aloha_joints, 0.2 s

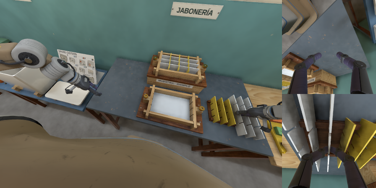R joints 60 68 -73 83 -59 -13 8, 434 -503 61, 32 -1 -95, -1 100 -1, 0, tips 0 -7 145, 0 7 146. L joints 94 78 -106 127 -60 -11 10, 334 360 131, 28 -20 -94, 58 81 0, 40, tips 0 29 146, 0 -28 147. Torso joints 587. Base. Head 15 57. Camera 84 18 603, 52 14 -84, 26 -97 0
[1.634, 1.368, -1.845, 2.220, -1.039, -0.191, 0.167, 0.32, 0.000, 0.029, 0.146, 0.000, -0.028, 0.147, 1.052, 1.180, -1.279, 1.448, -1.023, -0.234, 0.147, 0.00, 0.000, -0.007, 0.145, 0.000, 0.007, 0.146, 0.587, 0.000, 0.000, 0.000, 0.261, 0.995]

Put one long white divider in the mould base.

[1.634, 1.368, -1.845, 2.221, -1.039, -0.191, 0.166, 0.32, 0.000, 0.029, 0.146, 0.000, -0.028, 0.147, 1.062, 1.185, -1.273, 1.460, -1.041, -0.235, 0.156, 0.00, 0.000, 0.018, 0.130, 0.000, -0.031, 0.120, 0.587, 0.000, 0.000, 0.000, 0.261, 0.995]
